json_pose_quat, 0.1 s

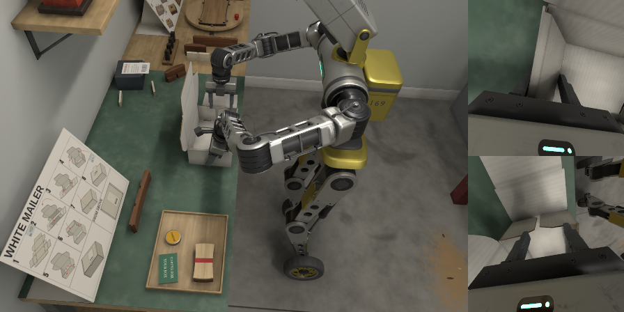R 436 -94 91, -1 9 -100, -100 3 1, 67. L 459 114 25, 33 -1 -94, -3 -100 1, 50. Base. Camera 352 977 1082, 1 -64 -77, -100 -6 4
{"right": {"position": [0.436, -0.094, 0.091], "rotation": [0.027, -0.695, 0.717, 0.036], "gripper": 0.067}, "left": {"position": [0.459, 0.114, 0.025], "rotation": [0.005, 0.986, -0.014, 0.166], "gripper": 0.050}, "base": [0.000, 0.000, 0.000]}

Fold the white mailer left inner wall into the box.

{"right": {"position": [0.438, -0.094, 0.087], "rotation": [0.030, -0.695, 0.718, 0.031], "gripper": 0.066}, "left": {"position": [0.460, 0.126, 0.025], "rotation": [0.001, 0.986, -0.015, 0.166], "gripper": 0.010}}
